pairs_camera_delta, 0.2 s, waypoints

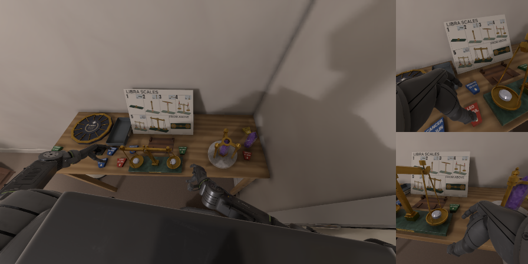R -42 210 668, -63 31 71, 23 -80 55, 42, tips 13 2 104, 12 77 106, 5 37 62, -8 34 56, -18 33 50. L -488 122 705, 55 48 69, -2 83 -56, 41, tips 12 -3 105, 13 -76 105, 5 -37 62, -8 -33 56, -18 -33 50. Base. Head 8 56. Camera 777, 0 -56 -83

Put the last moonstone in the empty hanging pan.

R: position x=+7 y=+14 z=-15 rotation rx=+0.4 ry=+0.8 rz=+3.2 grip=+18 thumb thumb_x=+0 thumb_y=-11 thumb_z=-1 index index_x=+0 index_y=+12 index_z=-1 middle middle_x=+0 middle_y=-1 middle_z=-1 ring ring_x=+0 ring_y=+0 ring_z=+0 little little_x=+0 little_y=+0 little_z=+0 | L: position x=-16 y=-7 z=-7 rotation rx=-0.1 ry=+0.3 rz=-0.2 grip=+18 thumb thumb_x=+0 thumb_y=+13 thumb_z=-2 index index_x=+0 index_y=-13 index_z=-2 middle middle_x=+0 middle_y=+0 middle_z=-1 ring ring_x=+0 ring_y=+0 ring_z=+0 little little_x=+0 little_y=-1 little_z=+0 | base forward=+0 left=+0 turn_left=+0.0 | head pan=-0.1 tilt=-0.1
